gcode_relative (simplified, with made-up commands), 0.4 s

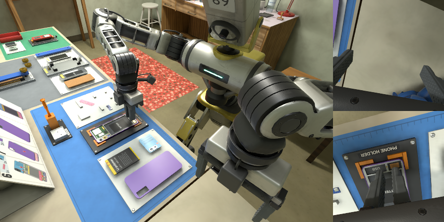R 359 -162 35, 0 0 -100, 12 99 0, 13. L 450 250 177, 0 0 -100, 0 100 0, 110. Base. Camera 661 275 523, -56 -49 -66, -68 73 4

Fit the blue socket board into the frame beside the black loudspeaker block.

T1 G91 G1 X4.6 Y-59.4 Z5.3 A0.0 B0.0 C0.0 S40.7
